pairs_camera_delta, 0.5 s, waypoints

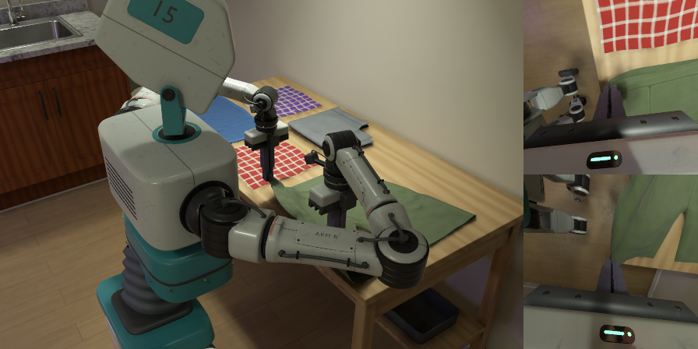R 173 160 1255, 3 85 53, 84 -31 45, 2. L 19 4 1658, 3 85 52, 84 -31 45, 4. Base. Camera 1771, -2 -85 -53

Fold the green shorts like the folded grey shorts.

R: position x=-25 y=+0 z=-20 rotation rx=-0.2 ry=-0.1 rz=+0.2 grip=-1 | L: position x=-24 y=+6 z=-15 rotation rx=+0.0 ry=-0.1 rz=+0.1 grip=-2 | base forward=+0 left=+0 turn_left=+0.0
